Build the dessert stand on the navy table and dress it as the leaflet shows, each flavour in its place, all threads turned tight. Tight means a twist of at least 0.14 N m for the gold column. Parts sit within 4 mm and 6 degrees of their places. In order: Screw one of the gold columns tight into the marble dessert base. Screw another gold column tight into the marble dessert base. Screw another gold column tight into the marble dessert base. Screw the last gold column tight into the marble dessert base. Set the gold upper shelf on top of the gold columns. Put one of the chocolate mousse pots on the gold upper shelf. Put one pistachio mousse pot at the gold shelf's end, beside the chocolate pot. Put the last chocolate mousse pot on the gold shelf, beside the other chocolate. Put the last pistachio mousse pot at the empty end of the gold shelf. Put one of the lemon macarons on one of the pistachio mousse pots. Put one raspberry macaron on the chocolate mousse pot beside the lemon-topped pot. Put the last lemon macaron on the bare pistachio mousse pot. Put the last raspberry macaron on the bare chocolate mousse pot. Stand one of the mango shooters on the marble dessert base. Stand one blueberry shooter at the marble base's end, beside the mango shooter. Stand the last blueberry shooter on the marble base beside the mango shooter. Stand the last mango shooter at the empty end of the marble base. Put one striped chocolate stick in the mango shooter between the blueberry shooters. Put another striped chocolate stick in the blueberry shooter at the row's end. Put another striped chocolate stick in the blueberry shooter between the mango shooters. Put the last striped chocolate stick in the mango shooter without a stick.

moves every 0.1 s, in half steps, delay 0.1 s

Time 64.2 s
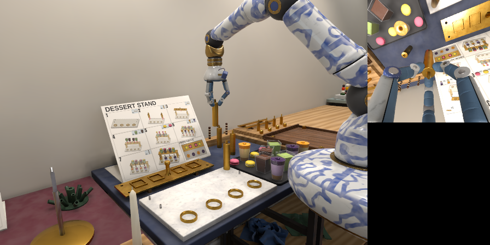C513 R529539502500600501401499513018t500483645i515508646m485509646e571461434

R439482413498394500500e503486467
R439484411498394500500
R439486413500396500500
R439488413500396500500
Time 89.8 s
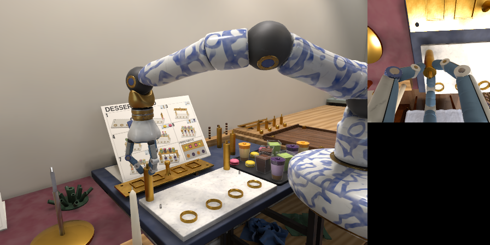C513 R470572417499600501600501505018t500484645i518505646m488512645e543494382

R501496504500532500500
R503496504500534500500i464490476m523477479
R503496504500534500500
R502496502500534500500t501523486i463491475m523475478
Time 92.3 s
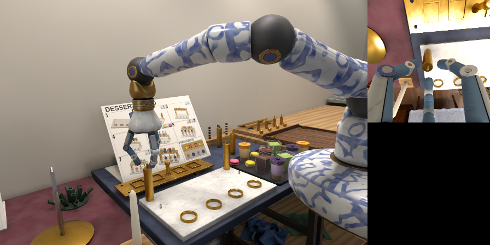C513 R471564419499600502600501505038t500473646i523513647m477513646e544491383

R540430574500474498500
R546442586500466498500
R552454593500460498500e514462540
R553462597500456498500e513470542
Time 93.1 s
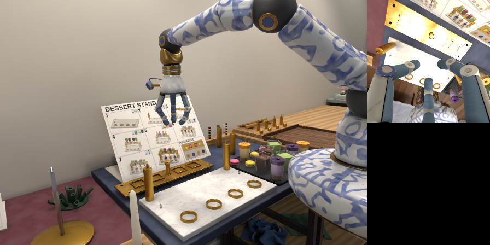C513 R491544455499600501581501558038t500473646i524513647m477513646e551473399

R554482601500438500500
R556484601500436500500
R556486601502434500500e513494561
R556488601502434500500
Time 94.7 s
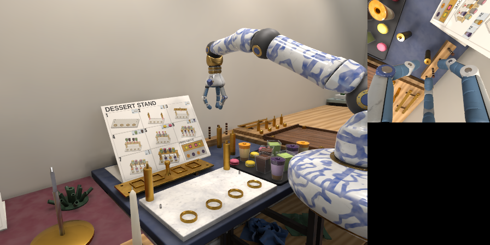C513 R537552540501600500434501576038t500473646i524513647m477513646e570490466

R519588535e499548525
R508578517502496500500
R501546506
R500516500
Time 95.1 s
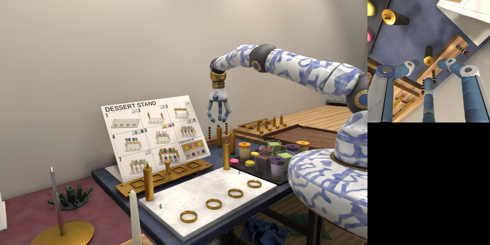C513 R540566545501600500430501572038t500473646i524513647m477513646e570498470

R500500498
hold
hold
hold
R500522500500500502500
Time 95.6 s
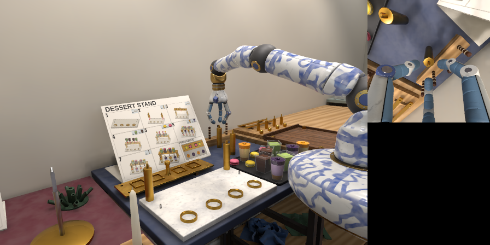C513 R540567545501600500431500572038t500473646i524513647m477513646e569498470

R500544500
R500548498
R500532498
R500516500
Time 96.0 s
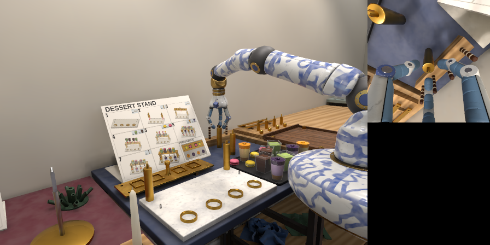C513 R540574545500600500431500572038t500473646i524513647m477513646e569500470

hold
hold
hold
Rt500504500i496498500m504498500
hold
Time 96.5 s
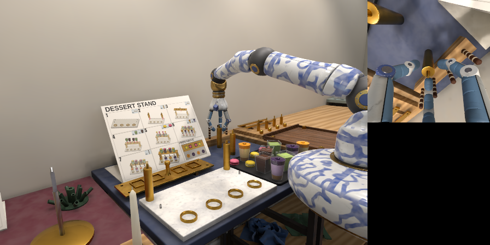C513 R539576545500600501431499572038t500473646i524513647m477513646e568501470

R500500500500498500500i496498500m504498500
Rt500504500i496498500m504498500
Rt500504500i496498500m504498500
Ri496498500m504498500
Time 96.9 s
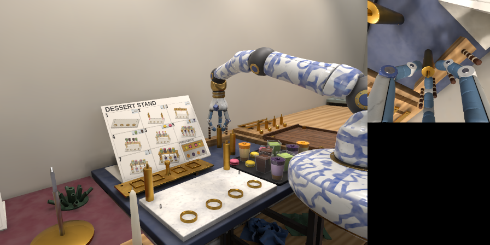C513 R539576545500600501430499571028t500478646i519511647m481511647e568501470

Rt500504500i496497500m504497500
Rt500502500i496497500m504497500
R500500500500498500500t500504498i494497497m506497497
Rt500514493i482490489m518490489
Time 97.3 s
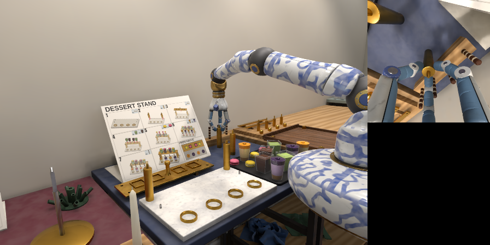C513 R539576545500600501430499571022t500480647i516509647m484509647e568501470

Rt500523487i472484479m528484479
Rt500525485i470483476m530483476
R502492498t500524486i471483477m530483477
R501466496i471483478m529483478
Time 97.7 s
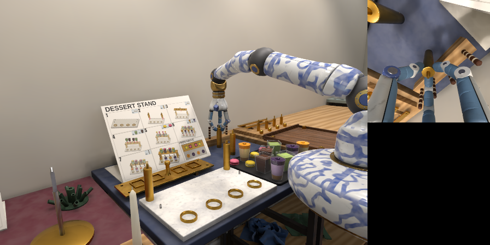C513 R540576545500600501429500571018t500482645i514508645m486508646e568500470

R500436492500496500500
R501412477500486500500
R504402458500474500500
R503406436500458500500
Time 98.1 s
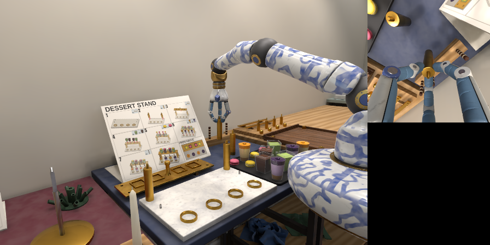C513 R540563542500600501425499566018t500482645i514508645m486508646e569494467

R504416420500440500500
R505432407500422498500e509404416
R506442401500408498500
R506454399500398498500
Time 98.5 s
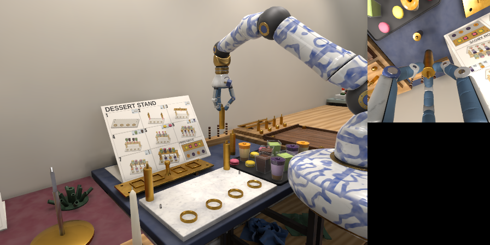C513 R541547525499600502403499525018t500482645i514509645m486508646e571473452

R506462401500392498500
R505470405500390498500
R503476407500390498500
R504480409497390496500
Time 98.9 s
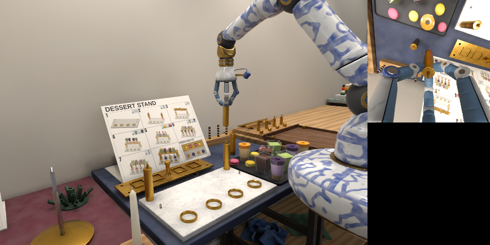C513 R542540505499600502413500451018t500482645i514509645m486508646e580457437

R506484409499390496500
R505490407500392498500
R505494403498392498500
R506504401498394498500
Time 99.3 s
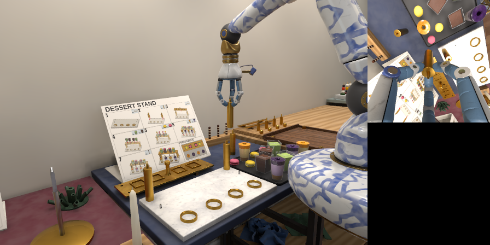C513 R543537486499600502474502404018t500482645i514509645m486508646e591448427

R506518399500398498500
R506536399500408500500
R506554409498426498500
R506576429498448498500i472482478
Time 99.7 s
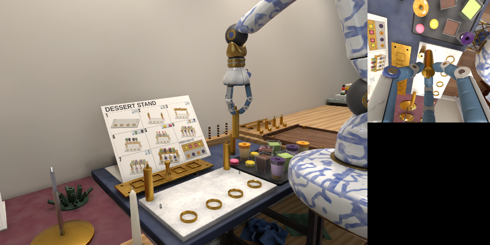C513 R544543465499600502542502409018t500482645i514509645m486508646e600444418

R504592450498468500500
R502590471498482500500e459512510
R501576485
R501544496
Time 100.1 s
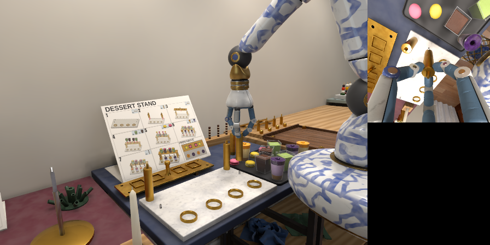C513 R545563455500600501561501421018t500482645i514508645m486508646e594446419

hold
R502500500
hold
R500502500
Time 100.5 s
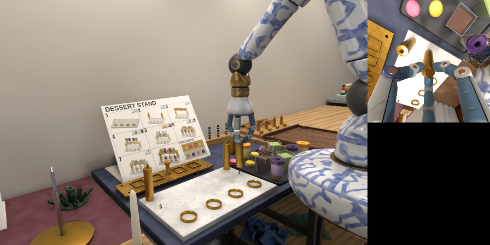C513 R545565455500600501561501421018t500482645i514508645m486508646e593446420

R499512504
R499522504
R498526502
R500522500
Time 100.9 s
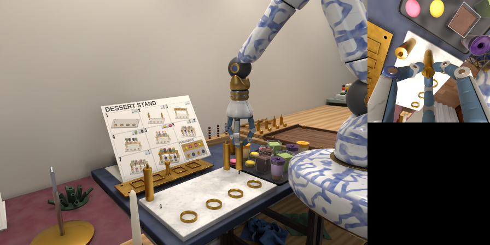C513 R544568456500600501561501421018t500482645i514508645m486508646e591447421

R500516500
R500512500
hold
hold
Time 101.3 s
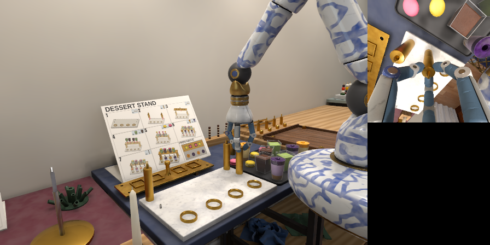C513 R545571456500600501561501421018t500482645i514508646m486509646e588448423

hold
R498500500502522500500
R498500500502548500500
R498500500500576502500
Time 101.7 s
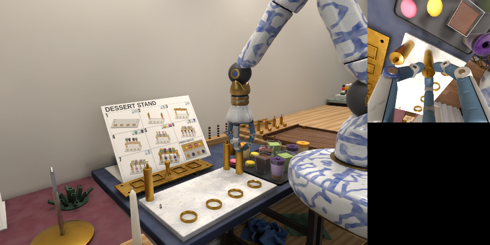C513 R545571456500600501552501415018t500482645i515508646m486509645e588448422

R498502502500596502500
R498502500500608500500
R498500500500610500500
R500500500500610500500m528481478e484502481
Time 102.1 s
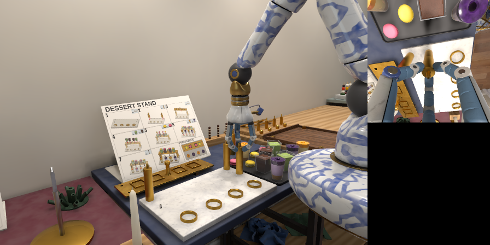C513 R545572456500600501487501401018t500482645i515508645m486509645e586448420

R500500500500610500500
R500500500500608500500
R500500502500610502500
R500500500500610502500
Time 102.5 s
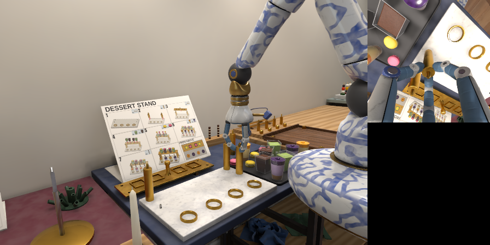C513 R545572456499600501420500440018t500482645i515508645m486508645e584449417

R500500500500610500500
R500500500500608500500e481508475
R500500500500608500500
R502500500500608502500
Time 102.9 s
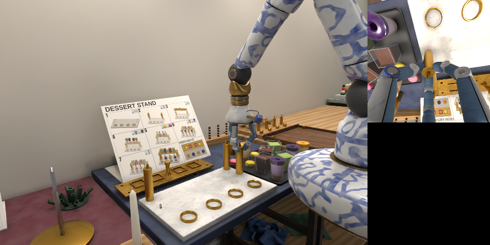C513 R544572456500600501401499514018t500482645i514508645m486508645e581450413

R502500500500610502500
R500500500500610500500
R500500498500608500500e476514470
R500500498500608502500
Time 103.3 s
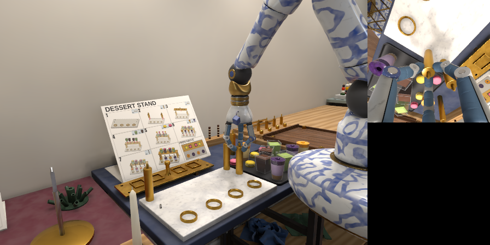C513 R545572456500600501440499580018t500482645i514508645m486508645e578451408

R500500498500608502500
R500500498500608500500
R500500498500608500500e470520463
R500500498500610502500
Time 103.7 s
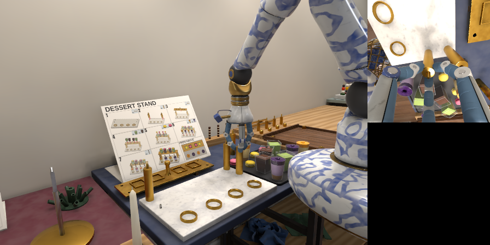C513 R545572456500600501515499599018t500482645i514508645m486508646e573454402

R500500498500610502500
R498500498500608500500
R498500498500608500500e466534462
R498500498500608502500i473481478
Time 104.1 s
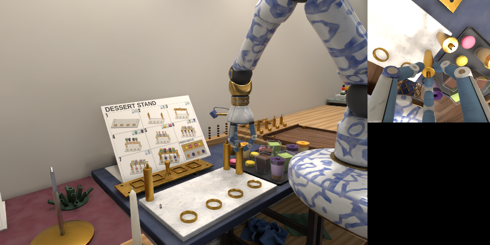C513 R545572456500600501580500560018t500482645i514509646m486509646e567459395

R498500500500610502500
R498500500500608502500e466540466
R498500500500608500500
R498500500500610500500
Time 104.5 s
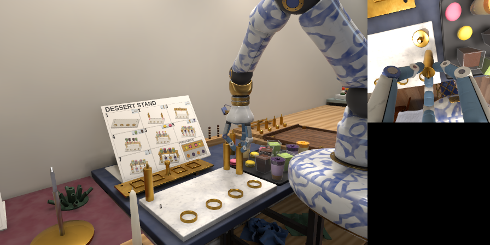C513 R545572456499600501599501485018t500482645i515508646m486509645e560466388

R498500500498610502500
R498500500500608502500e472544475
R498500500500600500500
R498498500500566500500
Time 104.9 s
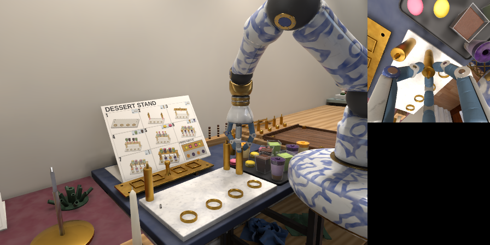C513 R545572455500600501552501415018t500482645i515508646m486509645e553477380

R498498502
Rt500524486i471482478m526481479
hold
R498500502t500519490i477486485m521485485
Rt500506497i492495496m508494496
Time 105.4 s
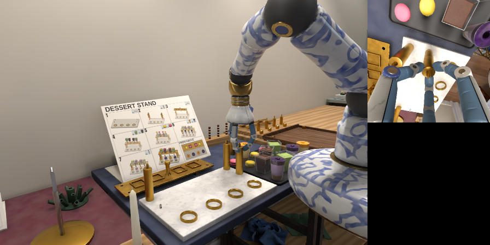C513 R545572455499600501542501409018t500482645i515508646m486509645e553478380

Rt500499500i501500500m499500500
Rt500499500i501500500m499500500
R500500502500490500500t500498500i501500500m498500500
R500500502500454500500t500498500i501500500m498500500
R502500502500414498500t500497500m498501500
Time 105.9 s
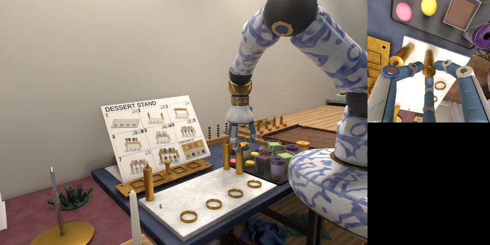C513 R545572455499600501548501412024t500480645i518510647m484510646e553477380

R502500500500392498500t500499500i501500499e523464522
R500500500500386500500
R500500500500388500500
R500500500502388500500
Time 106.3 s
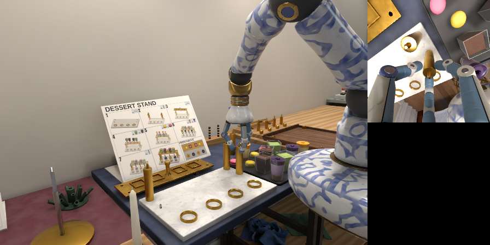C513 R545572456499600501595501469027t500478645i519510646m483511646e557470385

R500500500502388500500i501501500m498501500
R502498500500388498500e529466531
R502498500500388498500
R500500500500388500500t500498501i501501501m498500500
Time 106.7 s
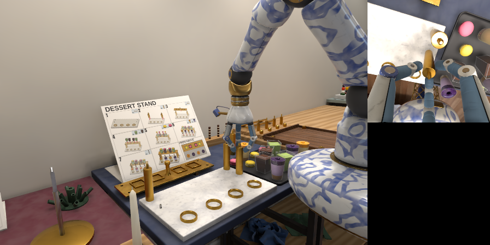C513 R545572456500600501588500548028t500478645i520510646m481512646e564462392

R500500500500388500500i501501501m498500500
R500498500500388498500t500498501
R500498500500388498500i500501500e526480529
R500500500500390500500t500499500
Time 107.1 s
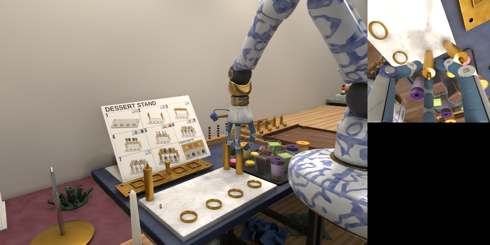C513 R545572456500600501525499597031t500477646i521511647m479512646e570456399

R500500500500390500500
R500498500500388500500
R500498500500388500500e520488527
R500500500500388498500
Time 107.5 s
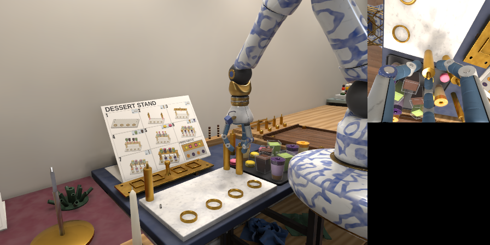C513 R545572456499600501447499585032t500476646i521512646m479512646e576452406

R500500500500388498500
R500500500500390500500
R502500500500388500500
R500500500500388498500
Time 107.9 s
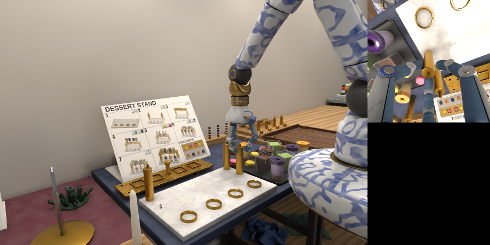C513 R545572456499600501402499520032t500476646i521512646m479512646e580450412

R500498500500388498500e511498516
R500498500500390500500
R500500500500388500500
R500500500500388498500
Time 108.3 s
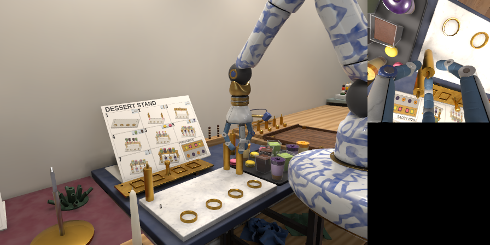C513 R544572456499600501418500443032t500476646i521512646m479512646e583449415

R500500500500388498500
R500500500500388500500
R500500502500390500500e509498512
R500498500500388500500
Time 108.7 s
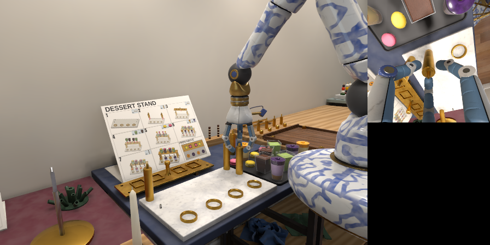C513 R545572456499600501485501401032t500476646i521512646m479512646e586449420

R500498500500388500500
R500500500500396500500
R500500500500434500500
R500500500500474500500
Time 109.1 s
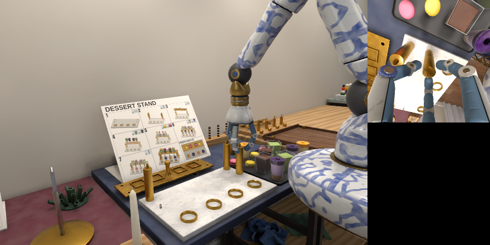C513 R544572456499600501559501420032t500476646i521512646m479512646e588448423

hold
hold
Rt500502500i498499500m502499500
Rt500504500i496498500m504498500
Rt500504500
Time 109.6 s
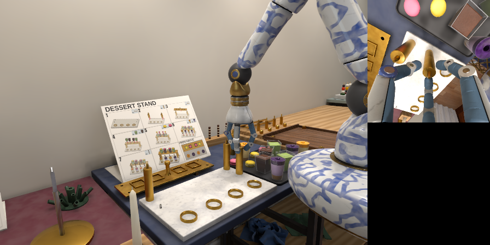C513 R544572456499600501561502421029t500477646i519511646m481511646e588448423

Rt500504500i496498500m504498500
Rt500504500i496497500m504498500
Rt500504500i500499500
Rt500501500i499499499m501500500
Rt500509495i486492492m512493493
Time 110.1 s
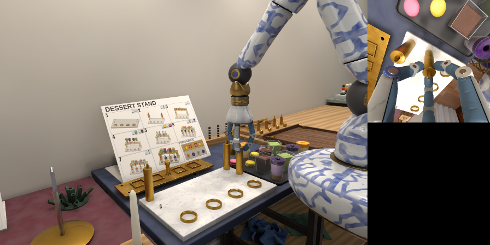C513 R544572456499600501561502421022t500481647i518510647m484510647e588448423

Rt500517490i476487485m521487486
Rt500518490i476486485m522487485
R500498500500508500500i477487486m521488487
R500498500500544500500t500516492m521488487
R500498500500586500500
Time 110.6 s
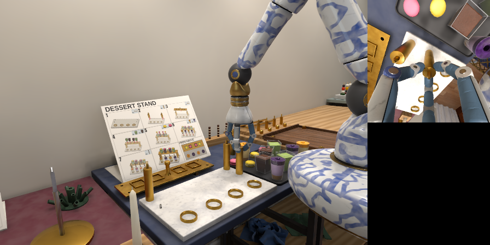C513 R544572456499600501559501420019t500483645i516509646m485508645e588448423

R500498500500608500500t500518491i476486485m522487486e488500480
R500498500500612500500t500520489i473485482m525486483
R500498500500612502500t500523487i471483479m528484480
R500498500500612502500t500524486i469483477m529484478
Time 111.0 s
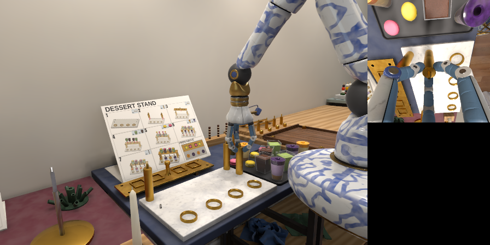C513 R544572456500600501484501401018t500483646i516509646m486508645e585449419

R500498498500612500500
R500498498500612500500e485502479
R500498498500612500500
R500498498500612500500
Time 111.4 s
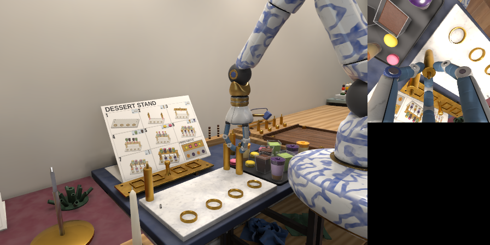C513 R545572456500600501423500436018t500483646i516509646m486508645e583449417

R500498500500612502500
R500498498500612502500e487504476
R500496498500612500500
R498496498500612500500
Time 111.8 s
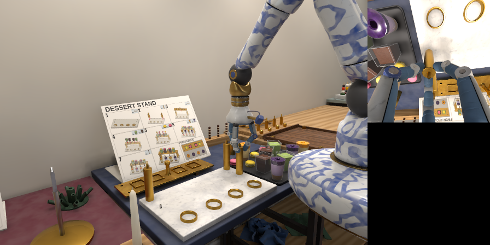C513 R545572456499600501401499512018t500483646i515509646m485508645e580450413

R498498500500612502500
R500498500500612502500e480510471
R498496500500612502500
R498496498500612500500
